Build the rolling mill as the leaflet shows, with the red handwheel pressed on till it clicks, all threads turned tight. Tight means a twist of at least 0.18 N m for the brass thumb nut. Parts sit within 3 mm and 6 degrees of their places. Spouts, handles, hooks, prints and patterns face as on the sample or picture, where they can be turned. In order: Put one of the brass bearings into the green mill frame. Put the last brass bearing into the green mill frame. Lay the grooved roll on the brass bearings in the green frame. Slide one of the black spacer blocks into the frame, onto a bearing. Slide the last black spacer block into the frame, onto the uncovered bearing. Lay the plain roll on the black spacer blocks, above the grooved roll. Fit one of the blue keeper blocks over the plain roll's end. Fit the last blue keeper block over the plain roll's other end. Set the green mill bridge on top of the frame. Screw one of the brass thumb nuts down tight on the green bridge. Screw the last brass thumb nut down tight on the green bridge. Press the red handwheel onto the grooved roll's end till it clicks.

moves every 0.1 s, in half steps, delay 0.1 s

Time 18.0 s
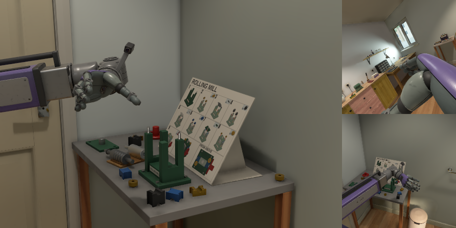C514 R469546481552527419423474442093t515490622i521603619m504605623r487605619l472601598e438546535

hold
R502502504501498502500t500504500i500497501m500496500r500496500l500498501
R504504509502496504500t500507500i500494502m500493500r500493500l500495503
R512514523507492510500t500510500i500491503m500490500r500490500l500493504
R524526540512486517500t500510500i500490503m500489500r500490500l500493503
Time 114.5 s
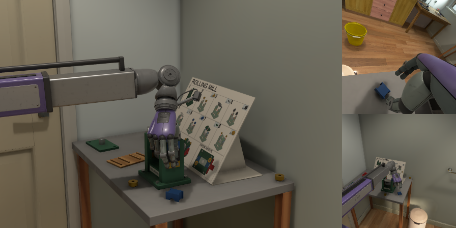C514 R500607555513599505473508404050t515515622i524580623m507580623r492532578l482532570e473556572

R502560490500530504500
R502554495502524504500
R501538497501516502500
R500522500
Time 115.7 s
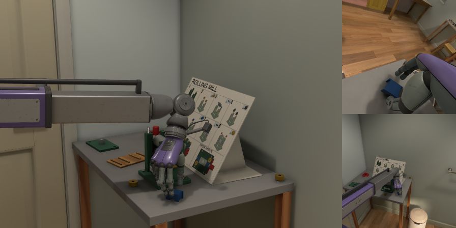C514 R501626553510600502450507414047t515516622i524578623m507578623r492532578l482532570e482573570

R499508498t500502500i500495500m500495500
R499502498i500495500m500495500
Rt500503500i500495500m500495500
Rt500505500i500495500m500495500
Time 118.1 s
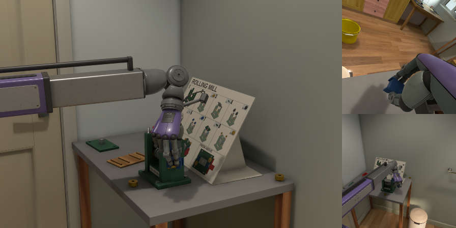C514 R501603557508600505473507404024t515525622i524564623m506565623r492529565l483531557e477553574

R484422574502462499500
R482432584502460499500
R479444592500460500500
R475458598500462500500
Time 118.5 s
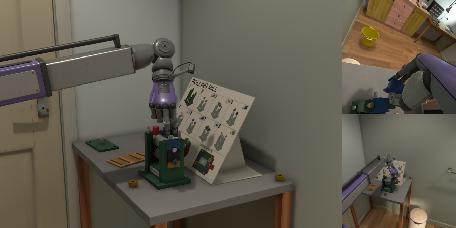C514 R498586572506600507502507400024t515525622i524564623m506565623r492529565l483531557e468538586

R471474600502462499500
R464492598502460499500
R462514588502462499500
R468540557502470499500
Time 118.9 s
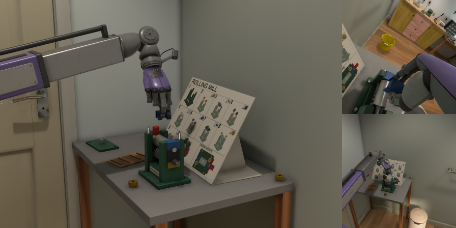C514 R492581594504600509531507405024t515525622i524564623m506565623r492529565l483531557e457534602

R477556523502480499500
R488548503
R497526497
R498508496500500500500
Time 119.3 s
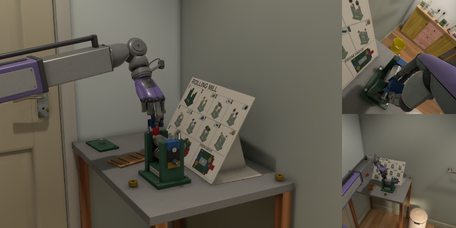C514 R487591602503600509545507411024t515525622i524564623m506565623r492529565l483531557e449542606

R498500496
hold
hold
R500500496
R502502495
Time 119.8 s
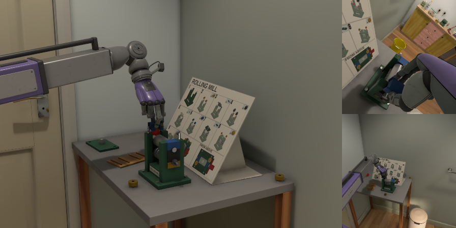C514 R487592602503600509545507411024t515525622i524564623m506565623r492529565l483531557e449544606

R503506497
R501508497
R499510498
R498510496
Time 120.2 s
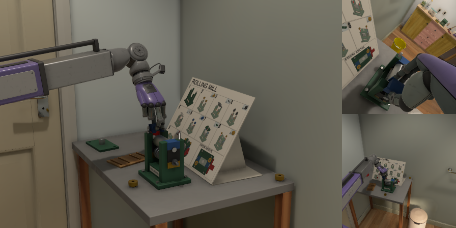C514 R488594602503600509545507411024t515525622i524564623m506565623r492529565l483531557e450545606

R499510498
R499510498
hold
hold
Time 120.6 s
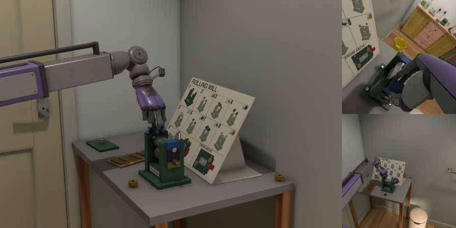C514 R488597602503600509545507411024t515525622i524564623m506565623r492529565l483531557e450547606

hold
R499498498
R499502498
R499504498
R499498498
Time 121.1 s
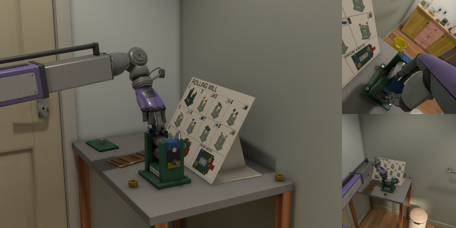C514 R488597602503600509545507411024t515525622i524564623m506564623r492529565l483531557e450548606

hold
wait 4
R499496498t502515496m500493498
R499494498t501507498i499496499m500497499l501500500
Rt500499500i500501500m500500499r500500501l501500500
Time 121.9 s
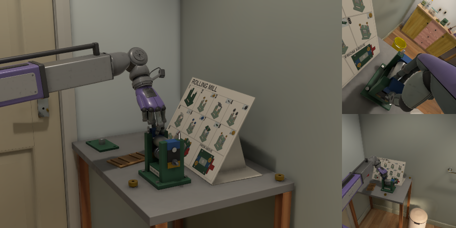C514 R488597602503600509545507411025t515525622i524564623m507565623r492529565l483531557e450548606

Rm500501500r500500501l499500500
Rr500500499l499500500
Rt500499500i500501500m500501500r500500499
Rt500498500i500502500m500502500r500500501l501500501
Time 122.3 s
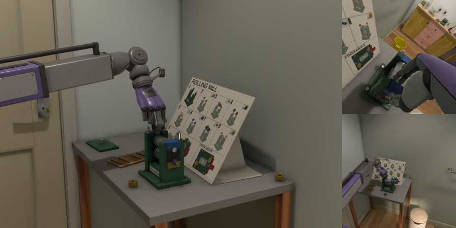C514 R488597602503600509545507411027t515523622i524566623m507566623r493529565l482531557e450548606

Rt500495500i500508500m500507500r499501505l500500506
R498492496t500493500i500510500m500510500r499501505l500500509
R497482499500498500500t500491500i500511500m500511500l500500505
R492460506503494497500t500494500r500501503l500500505
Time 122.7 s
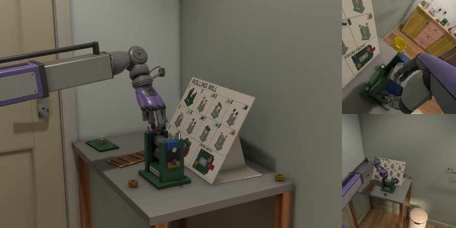C514 R488596602503600509546507411042t515518622i524575623m507575623r492529571l482531563e450547606

R479444518506488493500t500498500r500501503l500500505
R455460541509478492500r500501503
R432486564510472489500r500501503l500501502
R423508574512470486500r499501503l500501502
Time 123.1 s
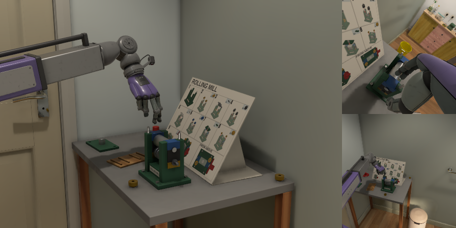C514 R481588609506599515556508418051t515514622i524580623m507580623r492531575l482531567e442540607

R423520574513470486500l500501502
R423528574514470487500l500501502
R423532574514470487500r500500501l500501502
R425534574514468487500
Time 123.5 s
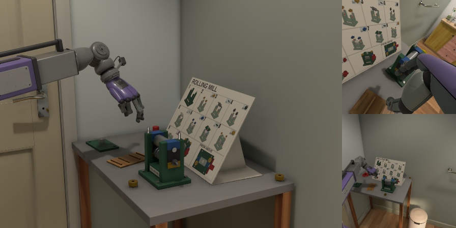C514 R465593626512596525574508433051t515514622i524580623m507580623r491532578l482532569e421545611

R426536571514468487500
R426538571514470487500
R429540572514470487500
R430542574514468487500
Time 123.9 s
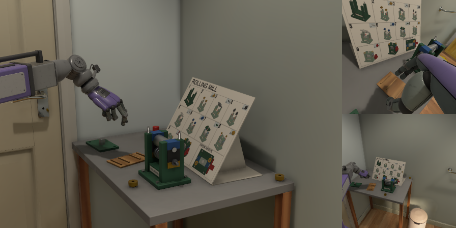C514 R450601642515592537588505452051t515514622i524580623m507580623r491532578l481532570e403554614

R431544573514470487500
R436548573510478489500
R442552573508484492500
R460554563
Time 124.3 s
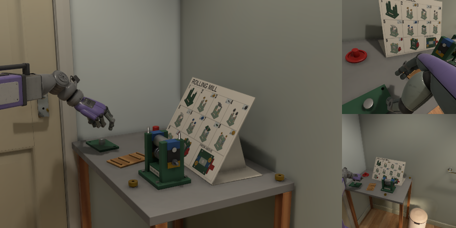C514 R435611659515587546595500469051t515514622i524580623m507580623r491532579l481532570e389566618

R480550545
R495536528
R501520513
R502508504
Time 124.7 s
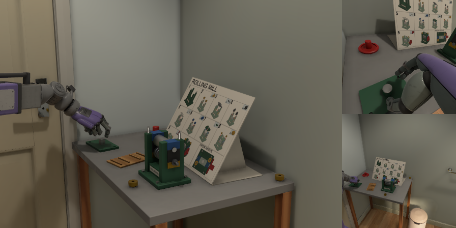C514 R431620668514587548596500472051t515514622i524580623m507580623r491532579l481532570e385575626

hold
hold
hold
R503510503t500504500i500498500m500496500
R505522511t500505500i500497500m500495500
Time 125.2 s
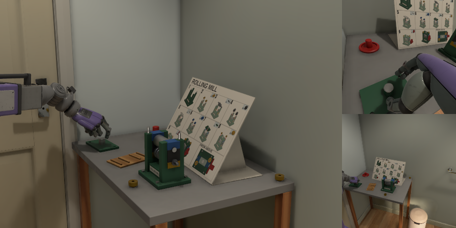C514 R431621669514587548596500472050t515514622i524580623m507580623r491532579l481532570e385576627

R506528515m500494500
R506526513i500495500m500494500
R504520509i500494500m500494500
R502512506t500502500i500493500m500494500
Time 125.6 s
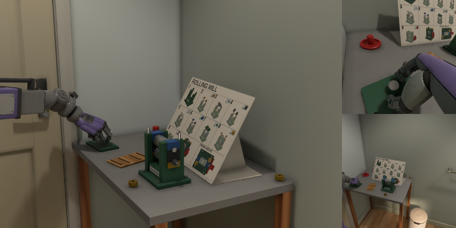C514 R433627672514587548596500472040t515519622i524575623m507572623r491532579l481532570e387581630

R501504502t500504500i500493500m500494500
Rt500505500i500493500m500494500
Rt500505500i500493500m500494500
Rt500506500i500493499m500494500
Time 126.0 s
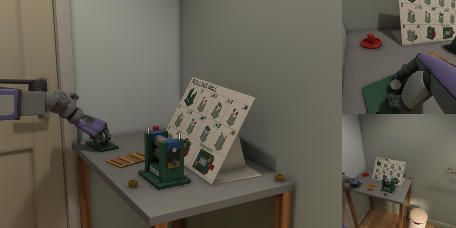C514 R433628673514587548596500472028t515523622i524566623m507565623r491532579l481532570e387582631

Rt500506500i500494499m499494500
Rt500506500i499499500m499499500
Rt500503499m499498499
Rt501512496i499496499m500493497r500499497l501500499
Rt502520492i498490497m499488495r500499496l502499496
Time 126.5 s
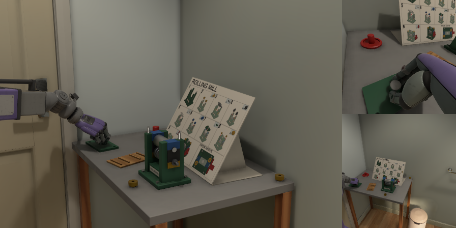C514 R433628673514587548596500472020t515528623i524563623m506562623r491532578l481532570e387582631

Rt503525490i498487497m499486494r500499496
Rr500499496l502500496
Rr500499496l502500496
Rr500499496l501499496
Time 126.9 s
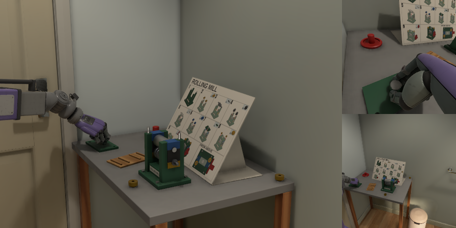C514 R433628673514587548596500472017t515529622i523561623m506560623r491530574l483531565e387582631

Rr500499496l501499496
Rr500499496l500499496
R499492498r500499496
R501482497t502525490r500499496l500500498
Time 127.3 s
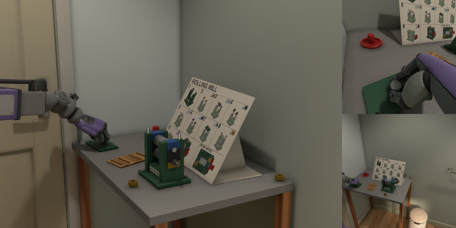C514 R433628673514587548596500472017t515529622i523561623m506560623r492529570l483530560e387582631

R506458489t502523491i498490497m500489495r500500496l501501498
R514432477502502499500t504525490i498489497m500488495r500500496
R527418456502504499500m499487494l500501499
R538412438500504500500r500500497
